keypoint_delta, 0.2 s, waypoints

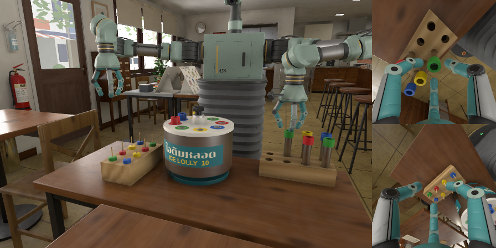R -299 120 954, 0 100 -1, 99 0 -11, 56, tips 0 -36 147, 31 18 147, -31 18 147. L 376 235 858, 0 100 0, -73 0 68, 50, tips 0 33 147, 29 -17 146, -28 -16 147. Base. Camera 1129, 0 25 97, 100 1 0

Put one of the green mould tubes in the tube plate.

R500500500495500500504500499t500500499i500500500m501500500 L500523500504501495494501504t500497500i497502500m504502499 B500500500
